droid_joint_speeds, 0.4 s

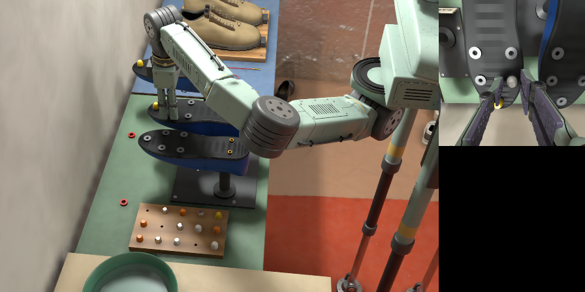R joints -50 111 80 98 -112 -96 -51, 718 -19 958, 0 0 -100, -2 100 0, 27. Torso joints 599. Base. Camera 467 1027 1869, 9 -71 -70, -99 -12 0

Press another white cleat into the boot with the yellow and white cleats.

[-0.02, 0.07, -0.09, -0.08, -0.07, -0.10, 0.04, 0.74, 0.001, 0.000, 0.000, 0.000]
